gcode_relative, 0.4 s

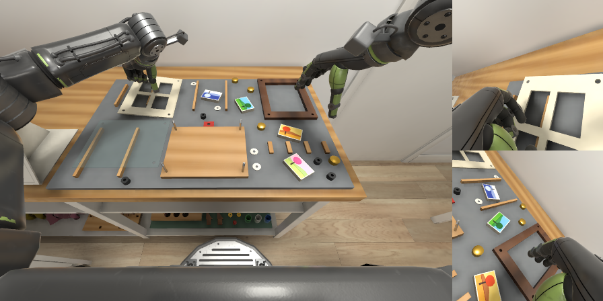R 441 -215 146, -1 -1 -100, 92 38 -2, 96, tips 15 -12 123, 21 106 124, 4 106 125, -13 107 122, -28 104 102. L 612 256 60, -2 12 -99, -73 -68 -7, 19, tips 17 -23 106, 17 -70 107, 6 -43 73, -10 -40 65, -22 -39 59. Base. Head 0 54. Camera 96 -1 409, 59 0 -81, 0 -100 0

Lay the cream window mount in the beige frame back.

T1 G91 G1 X-0.3 Y0.1 Z0.2
T2 G91 G1 X6.2 Y1.0 Z-7.8 A0.7 B0.0 C1.2 S22.8
